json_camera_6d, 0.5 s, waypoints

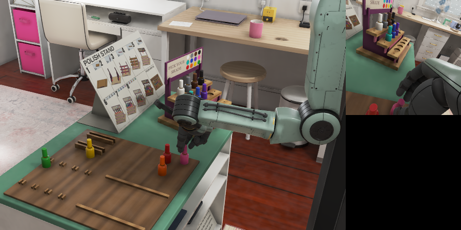R 41 98 1324, -26 73 63, 63 -37 69, 22, tips 19 36 149, 31 77 150, 8 77 150, -13 48 80. Base. Camera 803, 2 -88 -48
{"arm": {"position": [0.041, 0.098, 1.324], "rotation": [-0.735, -0.571, 0.365, 0.626, -0.367, 0.688], "gripper": 0.022, "thumb": [0.019, 0.036, 0.149], "index": [0.031, 0.077, 0.150], "middle": [0.008, 0.077, 0.150], "ring": [-0.013, 0.048, 0.080]}, "base": [0.000, 0.000, 0.000]}

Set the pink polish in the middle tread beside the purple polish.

{"arm": {"position": [0.040, 0.107, 1.329], "rotation": [-0.735, -0.572, 0.364, 0.626, -0.366, 0.689], "gripper": 0.013, "thumb": [0.020, 0.042, 0.149], "index": [0.031, 0.071, 0.150], "middle": [0.008, 0.072, 0.150], "ring": [-0.013, 0.048, 0.080]}, "base": [0.000, 0.000, -0.001]}
